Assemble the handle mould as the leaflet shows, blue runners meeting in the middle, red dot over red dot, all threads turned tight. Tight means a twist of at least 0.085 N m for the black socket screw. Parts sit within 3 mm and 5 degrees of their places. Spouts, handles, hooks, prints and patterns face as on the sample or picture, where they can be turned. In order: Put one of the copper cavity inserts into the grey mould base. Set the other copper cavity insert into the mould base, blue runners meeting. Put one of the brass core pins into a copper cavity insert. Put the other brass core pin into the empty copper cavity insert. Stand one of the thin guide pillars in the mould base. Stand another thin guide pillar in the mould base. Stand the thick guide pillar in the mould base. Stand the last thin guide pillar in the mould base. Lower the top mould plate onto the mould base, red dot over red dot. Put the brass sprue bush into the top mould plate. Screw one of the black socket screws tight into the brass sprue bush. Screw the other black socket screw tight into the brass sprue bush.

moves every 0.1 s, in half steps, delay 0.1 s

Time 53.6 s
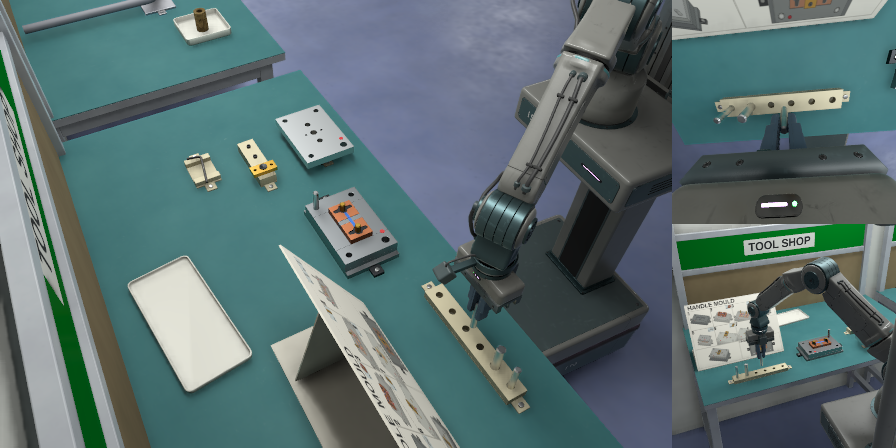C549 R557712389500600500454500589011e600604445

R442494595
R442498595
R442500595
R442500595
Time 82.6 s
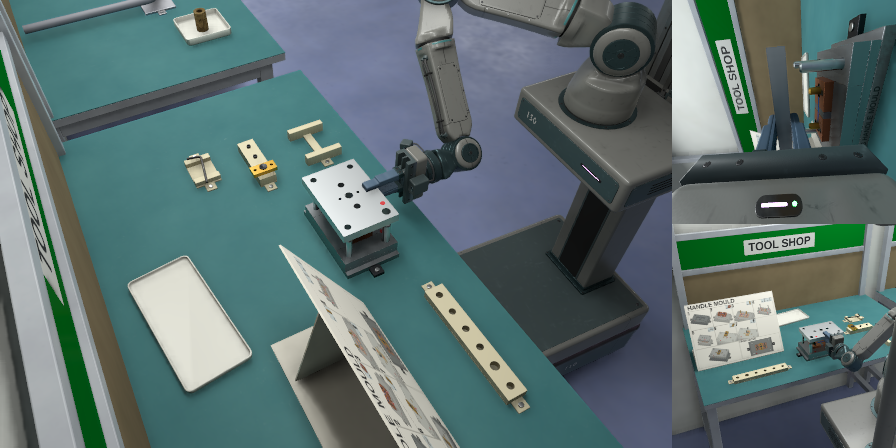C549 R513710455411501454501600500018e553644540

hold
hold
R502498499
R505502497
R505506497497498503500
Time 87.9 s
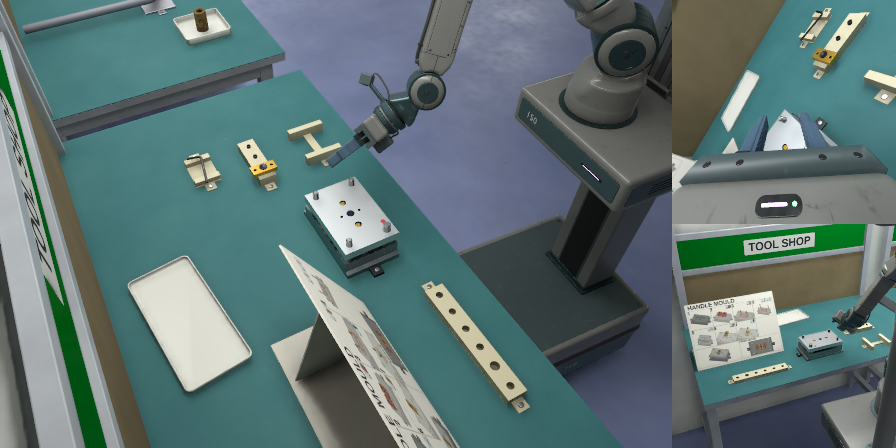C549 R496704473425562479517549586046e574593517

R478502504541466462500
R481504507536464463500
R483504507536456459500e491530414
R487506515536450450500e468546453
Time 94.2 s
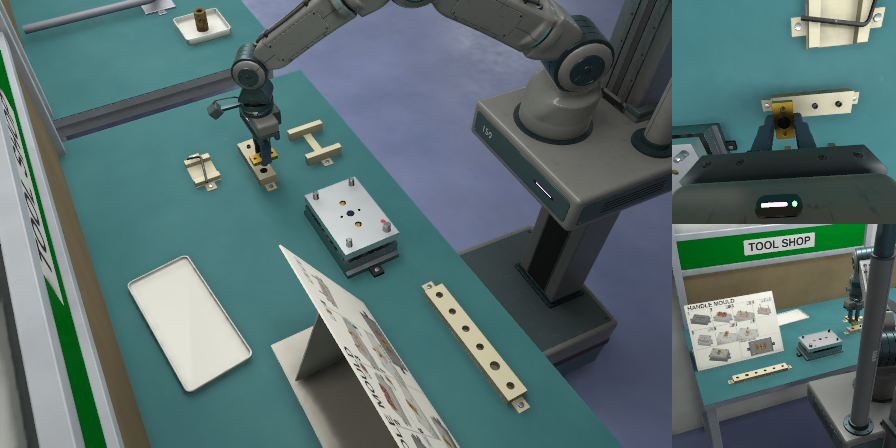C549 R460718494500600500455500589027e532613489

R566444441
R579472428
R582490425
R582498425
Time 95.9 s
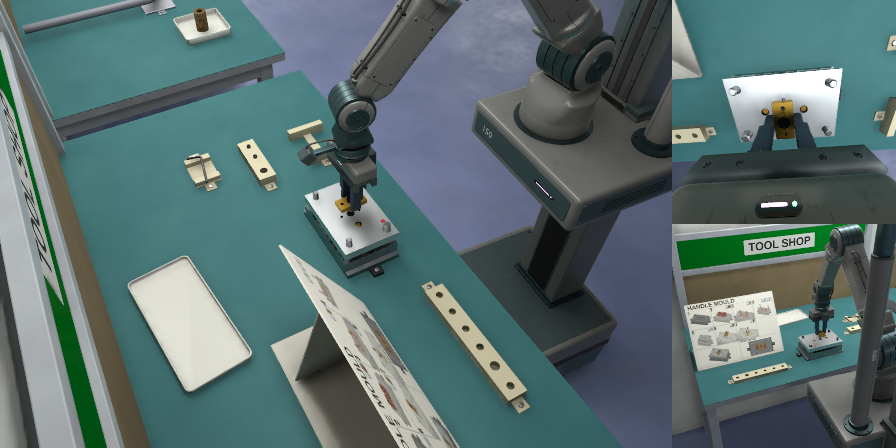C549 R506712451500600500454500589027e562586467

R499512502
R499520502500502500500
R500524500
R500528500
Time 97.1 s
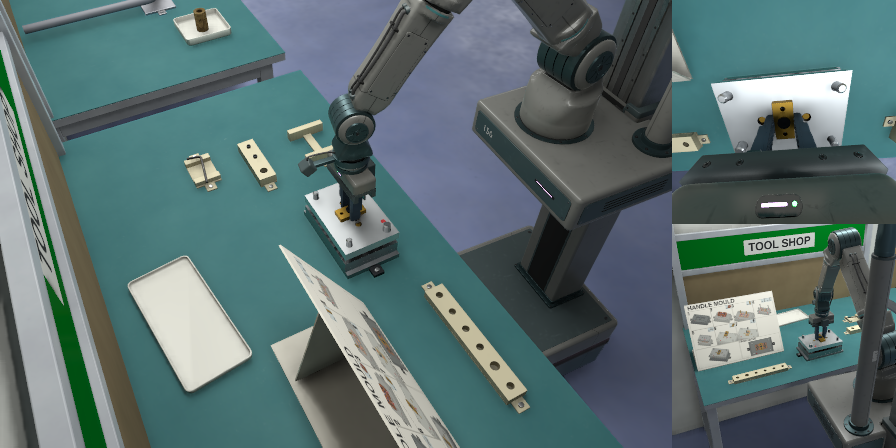C549 R506719451500600500455500589027e558591465

R502500501
hold
hold
hold
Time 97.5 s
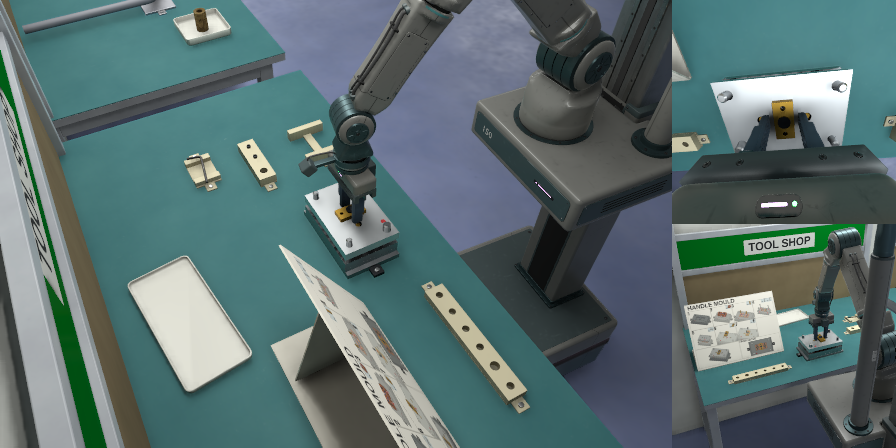C549 R506719451500600500455500589040e558590465

hold
R494478506500496500500
R485462514500492500500
R469462532500480500500
R454480547500470500484
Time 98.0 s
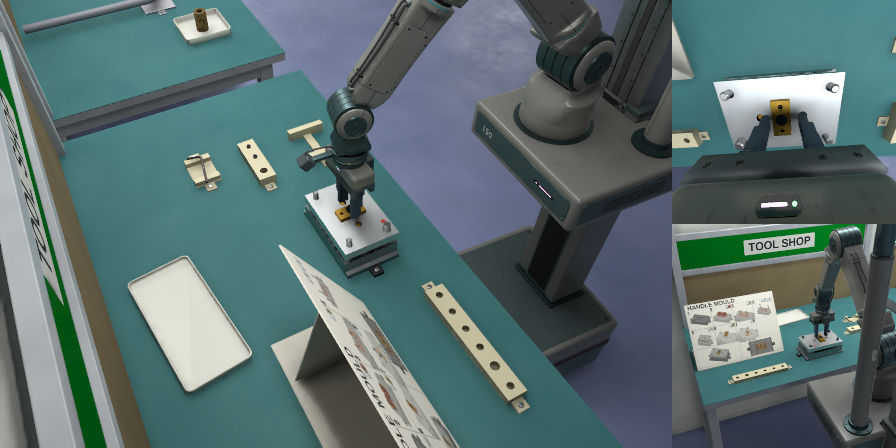C549 R505715453500600500452500588040e559588467

R443492558500464500500
R442498560500464500500
R442500560500464500500
R443500558500464500500
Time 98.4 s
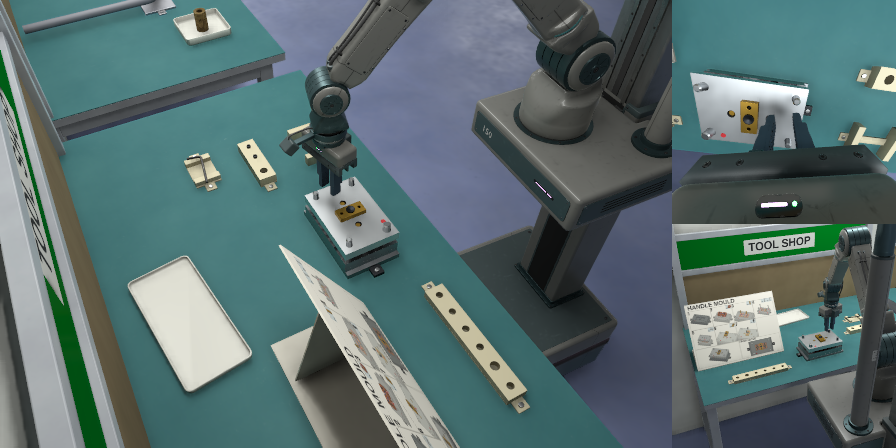C549 R495712464500600500433500574024e554590476

R442500560499464502500
R444500558499464502500
R443500558499464502500
R443500558500464500500
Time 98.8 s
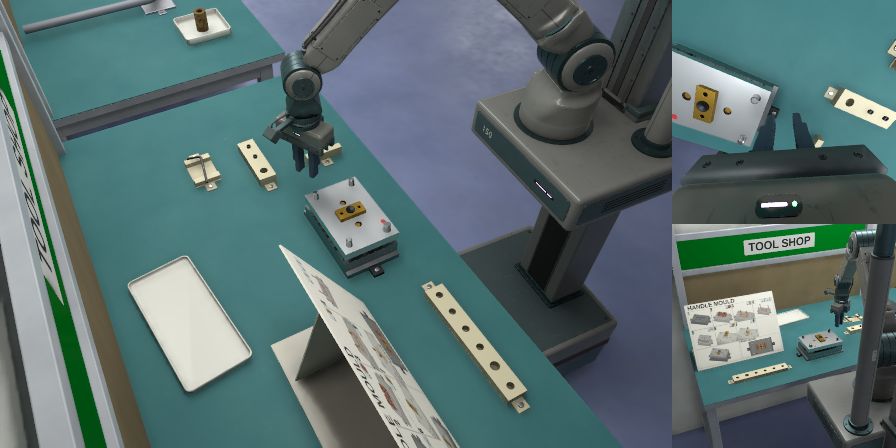C549 R483712476500600500416500554024e547594485

R442500560500464500500
R442500560502464501500
R443500558499464502500
R443500558499464502500
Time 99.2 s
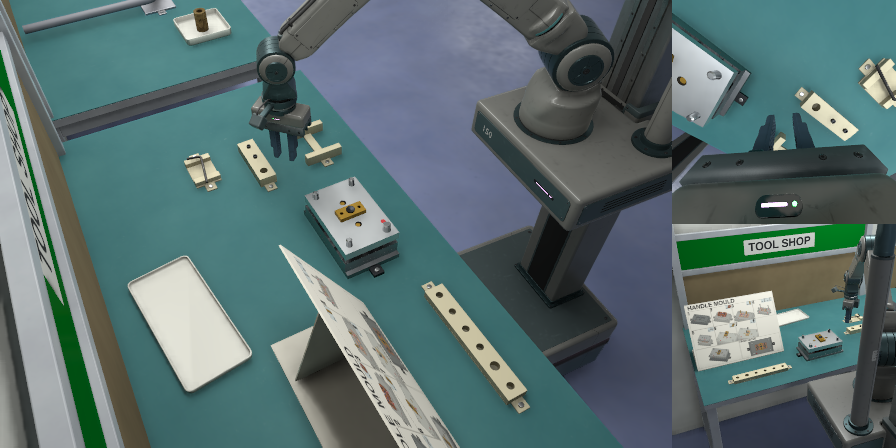C549 R471712488500600500405500531024e540600494

R444500560499464502500
R444504558502464501500
R448524553500466500500
R455546545500472500500
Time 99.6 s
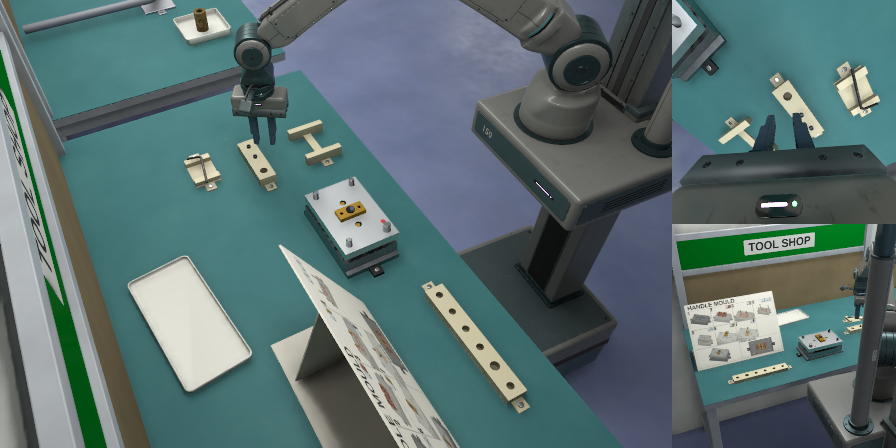C549 R459712500500600500400500505024e534608503

R470556529499482502500
R488550511
R498530499
R500512500
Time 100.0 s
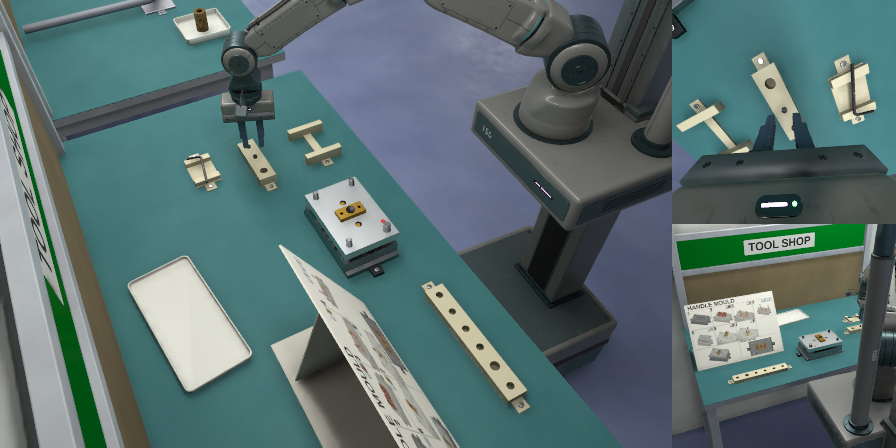C549 R453722506500600499400500490024e529619507

hold
hold
hold
hold
R501500498500506500500
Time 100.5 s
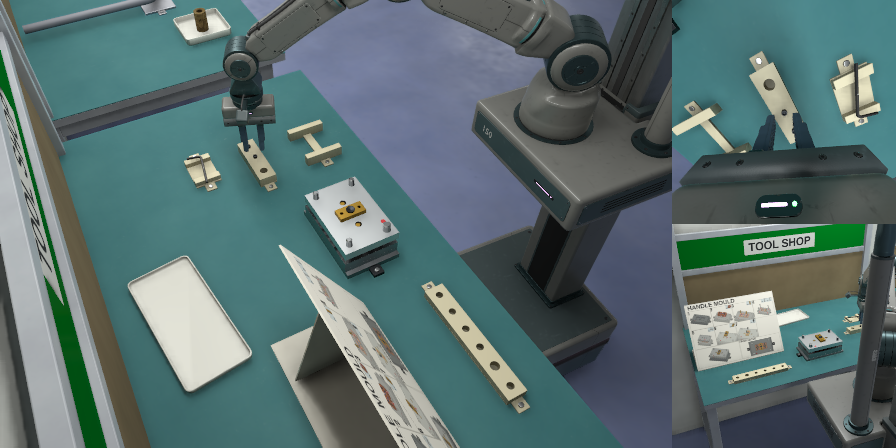C549 R453724506500600500400500490024e529620507

R501502498500514500500
R499508498501520498500
R500516500501522498500
R499528502500516500500
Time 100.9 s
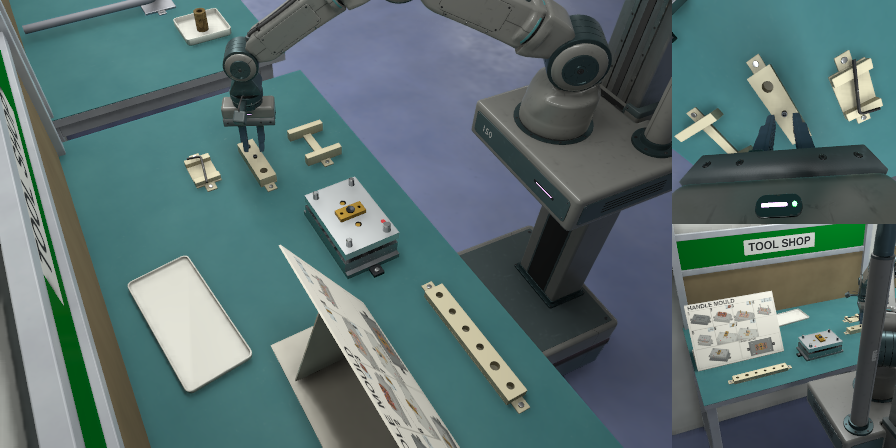C549 R453724506500600500400500499024e528621506

R500532500
R500524500
hold
hold
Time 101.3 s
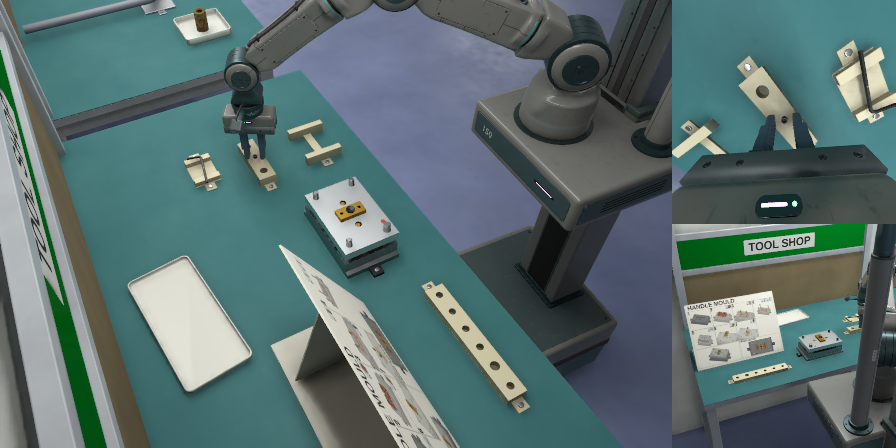C549 R453730506500600500400500506024e527624506

R500498500500500500476
hold
hold
R500500500
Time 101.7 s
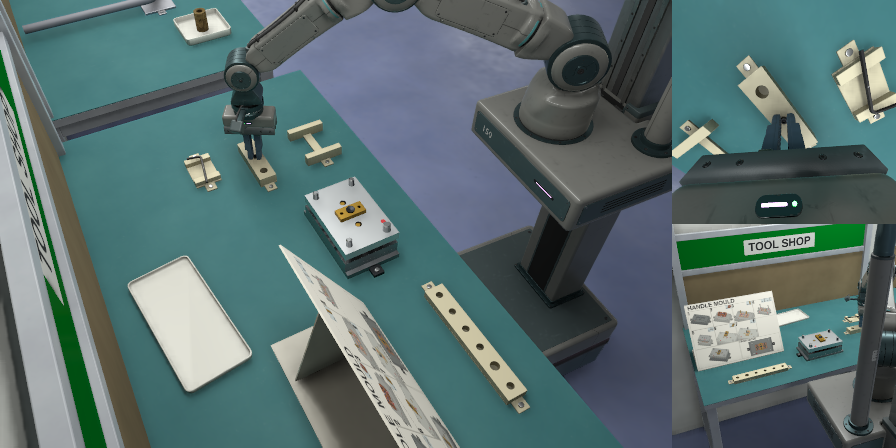C549 R453730506500600500400500506008e527624506

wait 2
R500474500e505486491
R501448498500498500500
R510420488502488501500
R522412477500474500500
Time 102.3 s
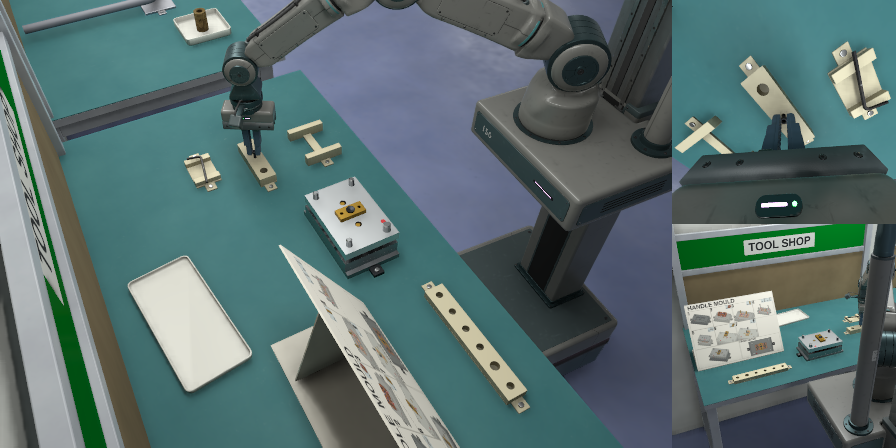C549 R452725506500600500400500506008e528621505

R539420455500452500500
R555442437500432500500
R566468422500416500500
R571488419501410498500
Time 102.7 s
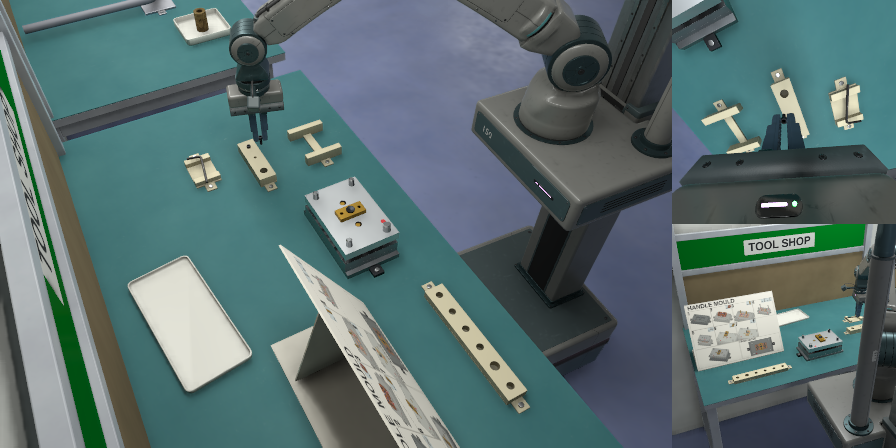C549 R460710498499600500403499474008e536606503

R571498417501408498500
R571500417500408500500
R574500416500408500500
R573498418500408500500
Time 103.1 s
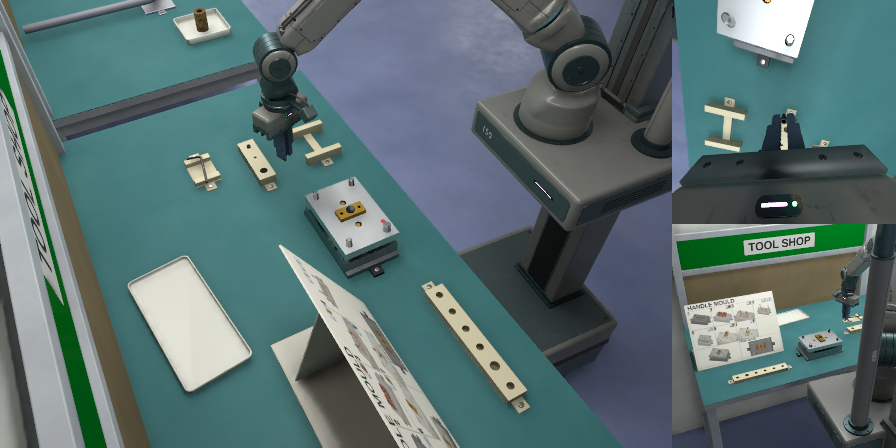C549 R474708481500600500440500420008e543598501

R571500417500408500500
R571500417500408500500
R571500417500408500500
R568502421500412500500
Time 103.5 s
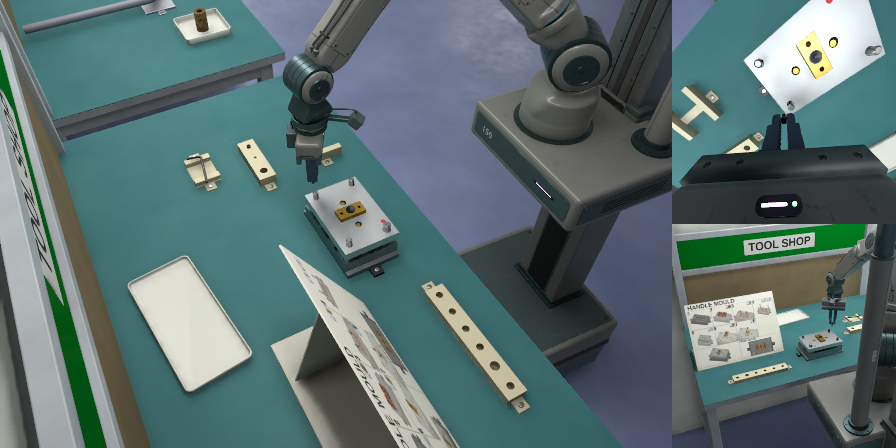C549 R489708463500600500502500400008e547593499

R555510435498430499500
R539516455498452499500
R519514479501476498500e489510503
Re491510510
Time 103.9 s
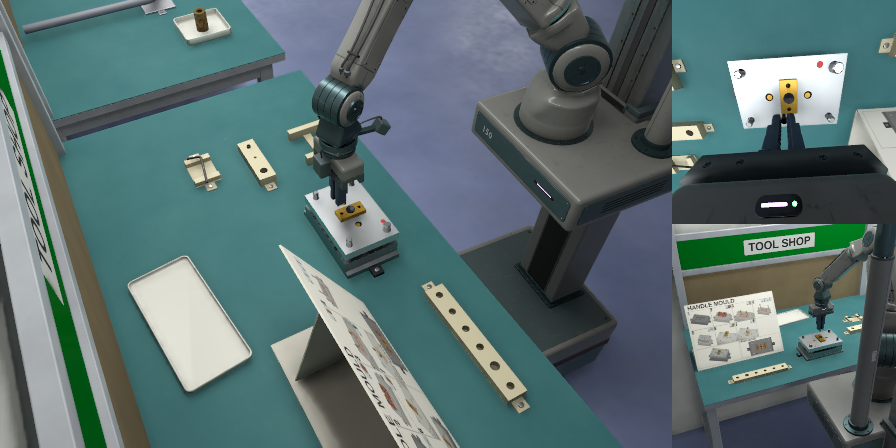C549 R501710450500600500551500414008e548592496

R500502500500500500500
hold
hold
hold
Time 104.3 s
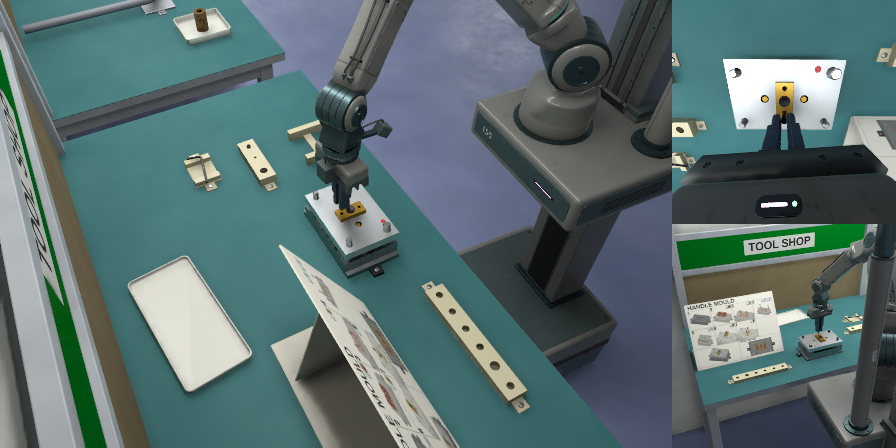C549 R502711449500600500554500416008e546593497

hold
R500504500
R500508500
R500512500
R500512500
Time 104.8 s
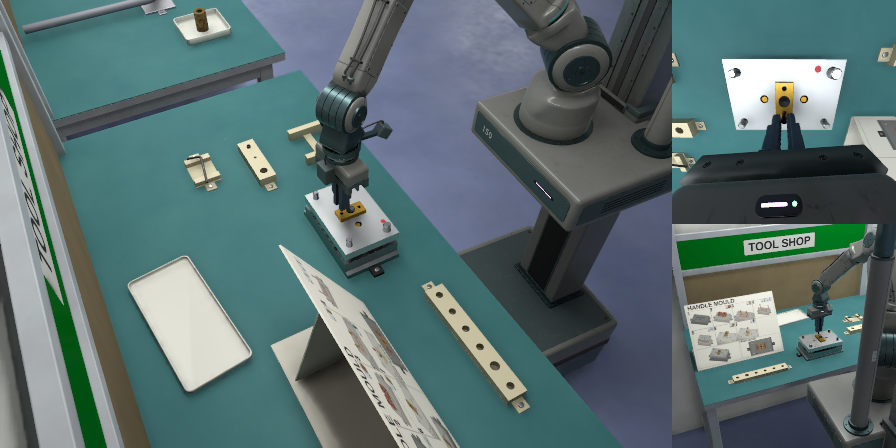C549 R502711449500600500554500416008e546594497

R502512501
R500512500
R500512500
R500512500
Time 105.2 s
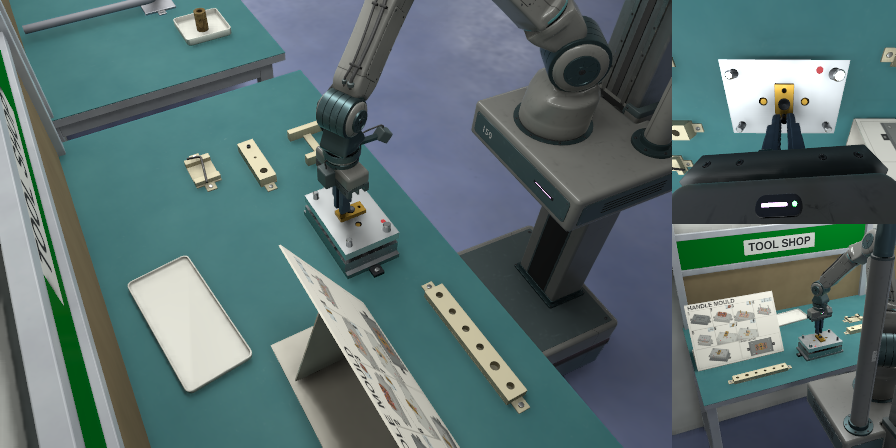C549 R502714449500600500554500416008e545595496

R500512500
R500512500
hold
R500500500
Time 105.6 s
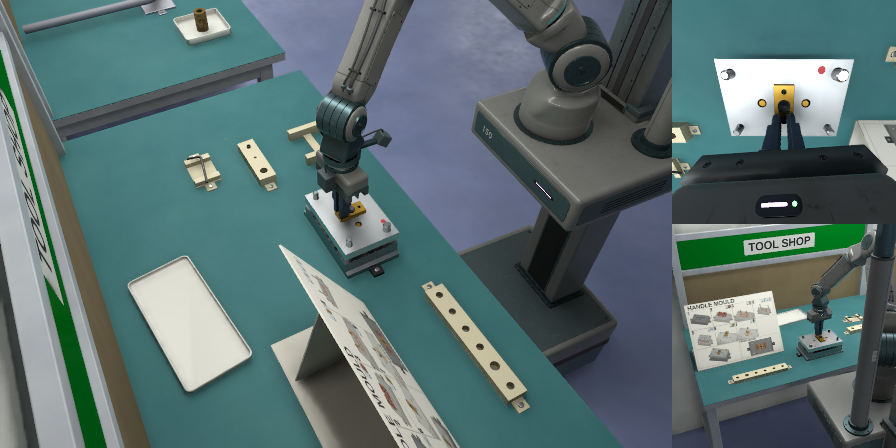C549 R502716449500600500554500416008e544596496

hold
hold
hold
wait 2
R500500500500546500500
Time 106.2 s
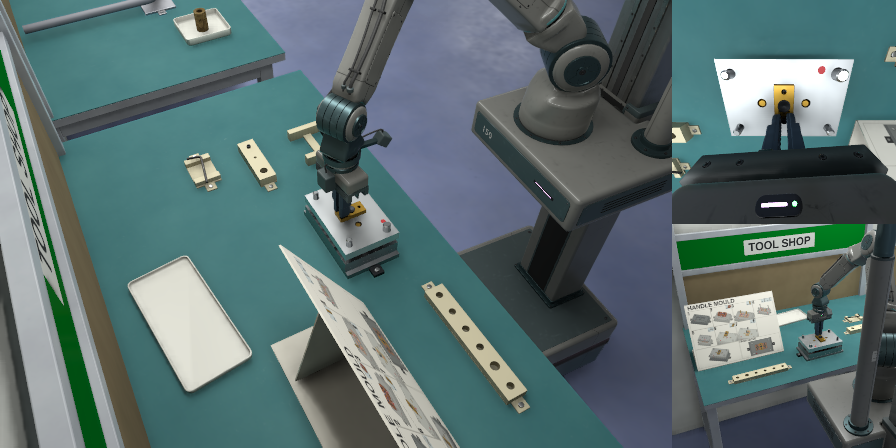C549 R502716449500600500554500416008e544596496

R502500501500590500500
R502500501500612500500
R502500501500614500500
R502502501500614500500
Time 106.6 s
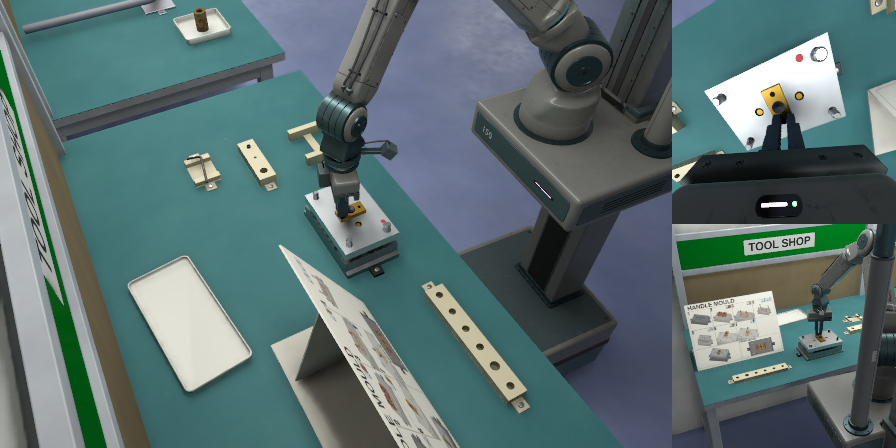C549 R502716449500600500506500400008e546594491

R502502501501614498500
R502502501499614498500
R502502499498614499500
R502502499500614500500
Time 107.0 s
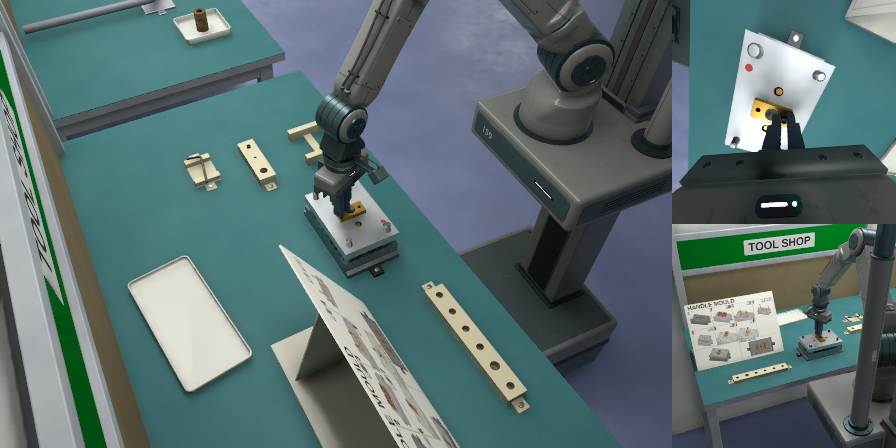C549 R502716449500600500431500428008e550592483

R502502499501614498500
R502502499501614498500
R502502501501614498500
R502502501501614498500e518500455
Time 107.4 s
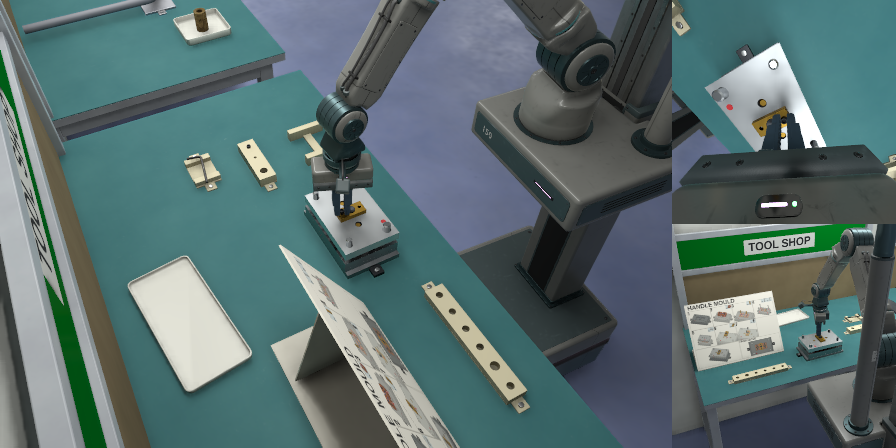C549 R502716449500600500400500501008e553591476

R502502501501614498500
R502502499501614498500
R502502499501614498500
R502504499500614500500
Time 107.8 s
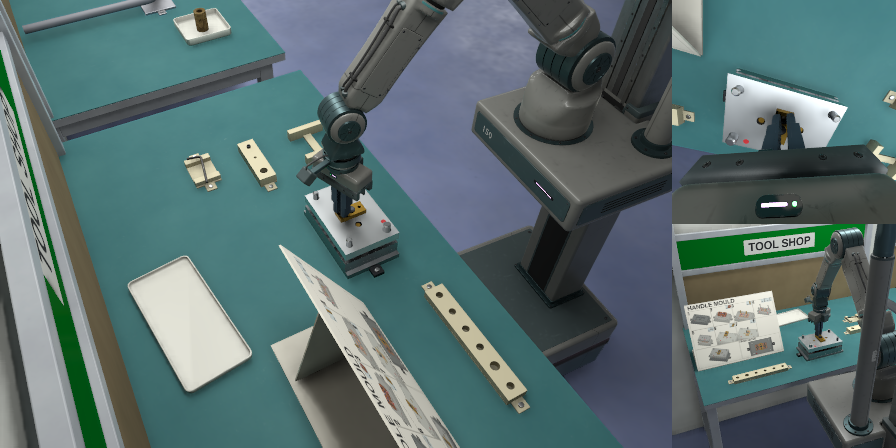C549 R502716449500600500433500574008e557591467

R502504501500614500500
R502504501499614498500
R502504501499614498500
R502504501501612498500
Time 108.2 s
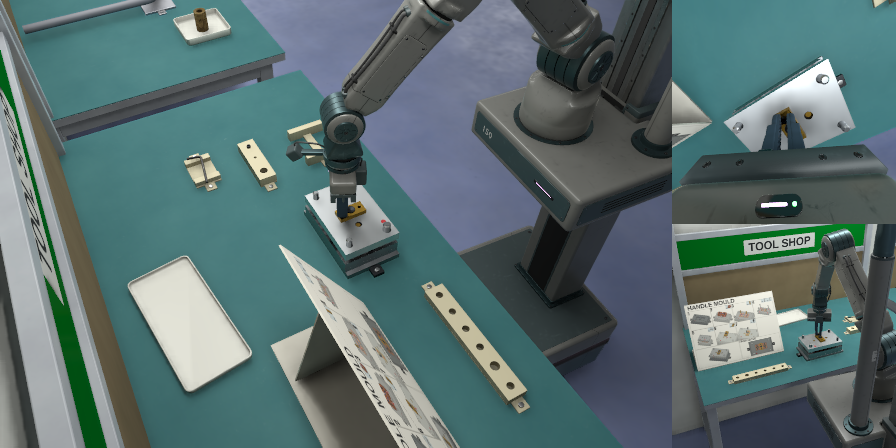C549 R502716449500600500508500600008e560592459

R502504501500612500500
R502504501500614500500
R502504501501614498500e518522453
R502504501501614498500
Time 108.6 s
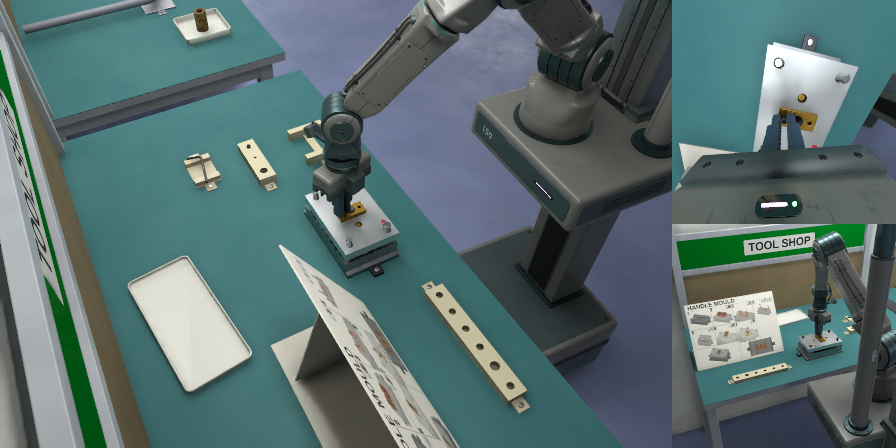C549 R502716449499600500578501562008e564594451

R502504501501614498500
R502506501501614498500
R504506501501614498500
R504506501501614498500
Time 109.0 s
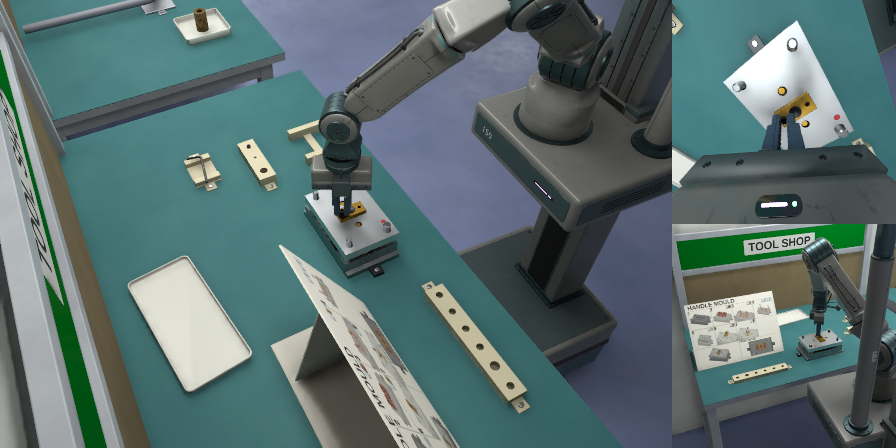C549 R502716449500600500599500485008e567599443

R504506501501610498500
R504506501501584498500
R504506501501554498510
R504506501501526498500
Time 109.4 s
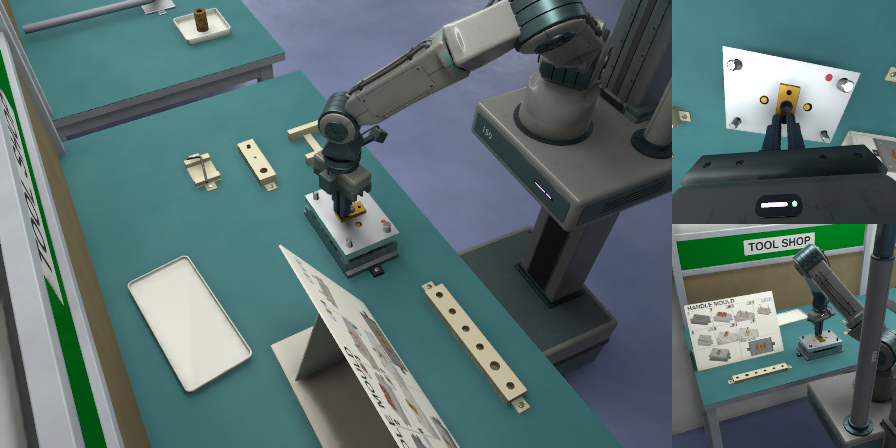C549 R502716449499600500563500422008e570603436

hold
hold
hold
hold
R500500500500452500500
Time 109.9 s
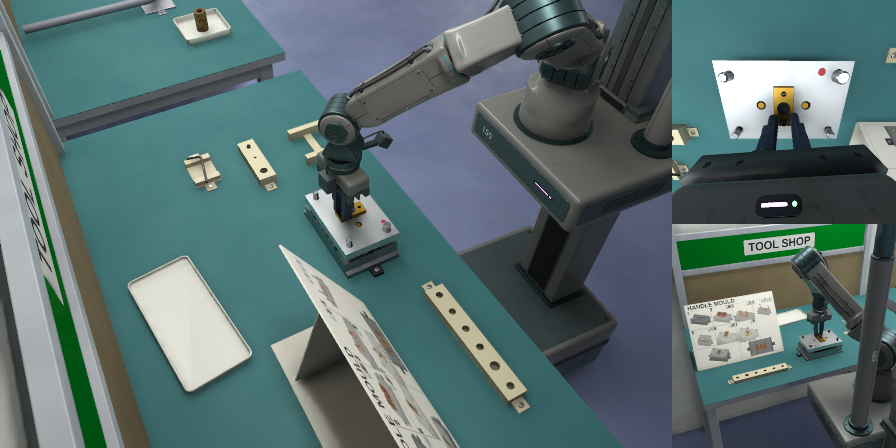C549 R502716449500600500554500416018e571604435

R500498500500406500500e488480526
R498498499500384500500
R499498502500384500500
R498498506500384500500
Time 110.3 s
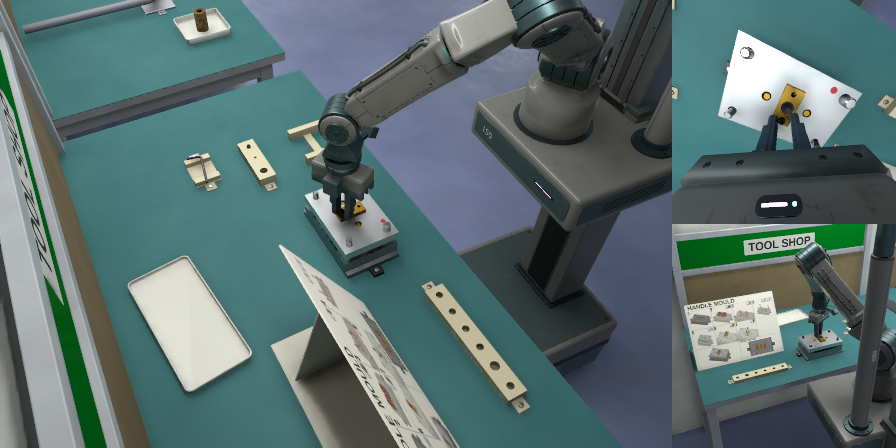C549 R502716448500600500589500454018e569601439

R498498508500384500500
R496498513501384503500
R492498519501382503500
R487498523501382503500
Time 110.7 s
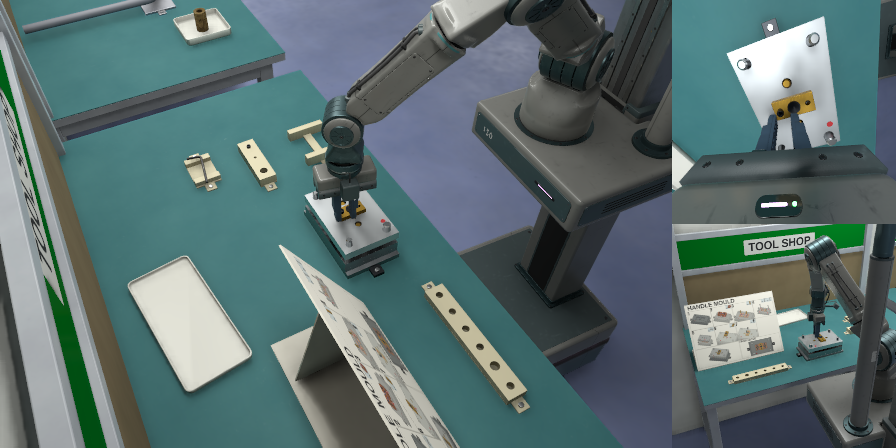C549 R504716446501600499594500535019e566596447

R482498526503384503500
R479498527503384505500
R486504519501382503500e483492534
R501500498501380502500
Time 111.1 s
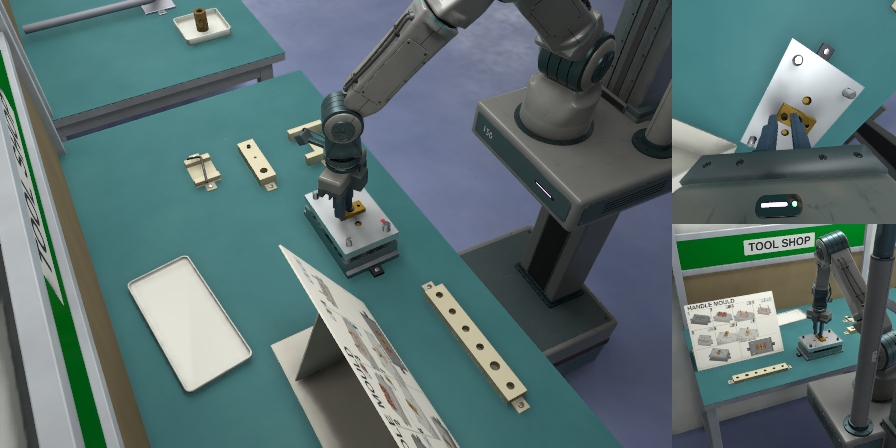C549 R502716450501600499538500592018e561593457

R504500493501380502500
R502498494499382502500
R501498498500382500500
R502498499500382500500
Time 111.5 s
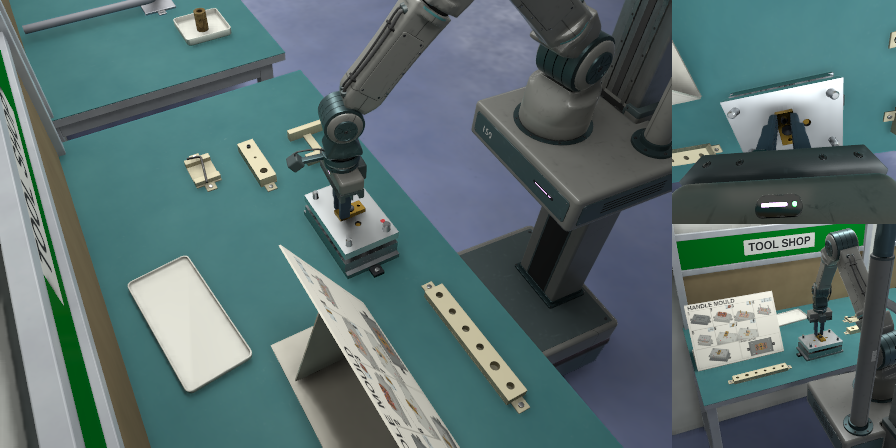C549 R502716449500600500455500589018e558591464

R500500500500384500500
R499500502499384502500
R499500502499384502500
R499498504500384500500
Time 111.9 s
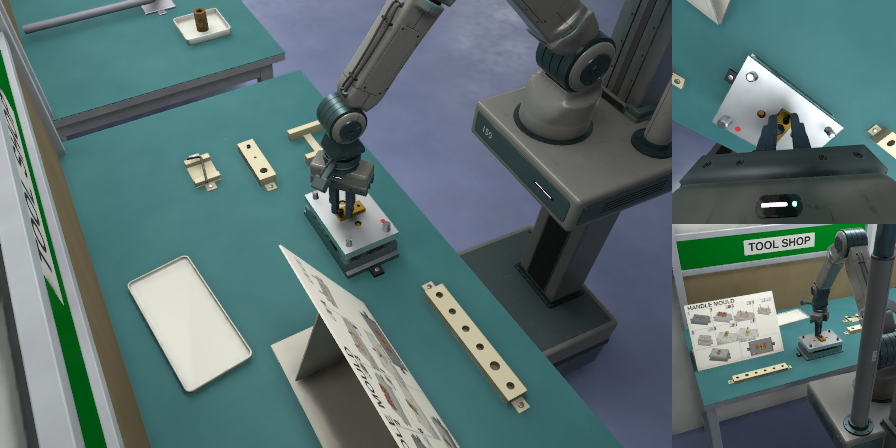C549 R502716449500600500403500526018e555590472

R497500503500384500500
R498500501500384500500
R500500500500384500500
R500500500500384500500
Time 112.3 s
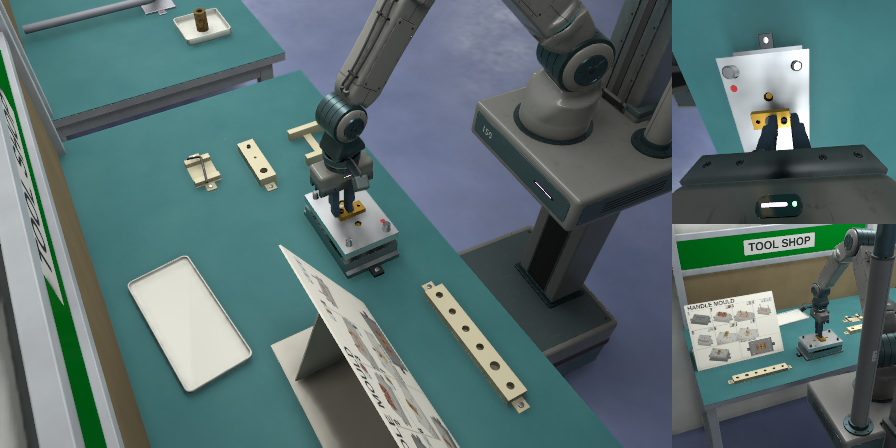C549 R502716449500600500416500446018e551591481

R500500500499384502500
R500500500499384502500e488508534
R502500501500384500500
R500500500500384500500
